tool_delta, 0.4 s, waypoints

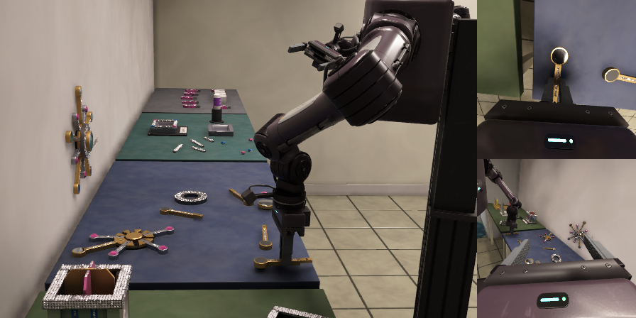R 214 141 1700, -65 7 -75, -71 -39 58, 110. L 115 511 1062, 0 100 1, -12 -1 99, 10. Base. Camera 539, 1 27 96, 100 -3 0

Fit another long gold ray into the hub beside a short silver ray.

R500500499500500500500 L527522458500500521490 B500499500
